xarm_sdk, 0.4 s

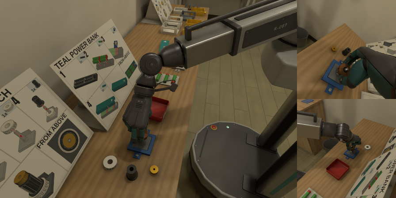R 462 522 864, 1 -1 -100, -11 99 -1, 37, tips 15 18 122, 24 69 123, 6 70 122, -8 29 69, -16 30 60. Camera 294 843 1358, 30 -67 -68, -91 -42 1
arm.set_servo_cartesian([462.3, 522.5, 863.7, -179.6, 0.5, -173.7])
arm.set_gripper_position(334)
arm.move_thumb(15.0, 18.1, 121.6)
arm.move_index(23.6, 68.9, 122.7)
arm.move_middle(6.0, 70.4, 122.3)
arm.move_ring(-7.8, 28.7, 69.1)
arm.move_little(-16.3, 29.8, 59.7)

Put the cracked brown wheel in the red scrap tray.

arm.set_servo_cartesian([465.7, 497.0, 910.7, -179.7, 0.4, -162.4])
arm.set_gripper_position(199)
arm.move_thumb(15.5, 30.7, 119.4)
arm.move_index(23.3, 62.7, 121.6)
arm.move_middle(5.8, 63.2, 120.3)
arm.move_ring(-7.8, 28.2, 65.2)
arm.move_little(-16.3, 30.2, 58.6)
